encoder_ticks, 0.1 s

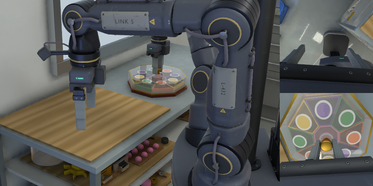R joints 46 21 -25 85 2 57 -38, 247 -635 74, 1 0 -100, -50 -87 -1, 29. L joints -23 6 -6 96 -19 84 20, 386 198 265, 0 0 -100, 0 -100 0, 110. Torso joints 508. Base. Camera 202 1103 705, 6 -92 -39, -100 -7 2
2567,2286,1768,3010,2068,2701,1615,29,1785,2116,1976,3141,1836,3008,2272,110,508,0,0,2048

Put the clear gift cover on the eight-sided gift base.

2568,2287,1768,3014,2069,2697,1614,19,1785,2115,1976,3142,1836,3008,2272,110,508,0,0,2048
